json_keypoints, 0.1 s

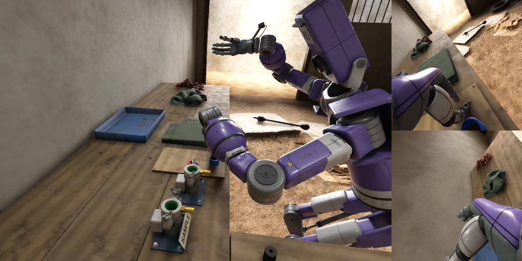R 609 -203 453, 89 44 15, 46 -80 -39, 96, tips 15 -12 123, 21 106 124, 4 106 125, -13 107 122. L 531 84 40, 0 1 -100, -23 97 1, 9, tips 15 -30 124, 15 -64 125, 6 -43 74, -10 -40 66. Base. Camera 343 879 520, 29 -86 -43, -94 -33 3
{"right": {"points": [503.1, -255.1, 434.7, 582.8, -156.3, 475.2, 636.1, -248.9, 430.0], "thumb": [14.9, -12.0, 123.1], "index": [21.1, 105.6, 124.2], "middle": [3.9, 106.3, 125.3], "ring": [-12.6, 106.7, 121.6]}, "left": {"points": [531.8, 83.4, 159.8, 528.1, 98.3, 39.9, 534.8, 69.9, 39.7], "thumb": [15.0, -29.5, 124.0], "index": [15.4, -64.2, 124.9], "middle": [6.0, -43.2, 74.3], "ring": [-9.9, -40.2, 66.1]}, "base": [0.0, 0.0, 0.000]}

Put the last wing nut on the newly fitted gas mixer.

{"right": {"points": [503.0, -255.0, 435.0, 582.7, -156.1, 475.5, 636.1, -248.7, 430.4]}, "left": {"points": [531.6, 83.4, 151.1, 528.2, 98.0, 31.2, 534.7, 70.0, 31.1], "thumb": [15.1, -28.9, 124.1], "index": [15.1, -63.5, 124.8], "middle": [5.7, -43.5, 73.8], "ring": [-9.9, -40.1, 65.4]}}
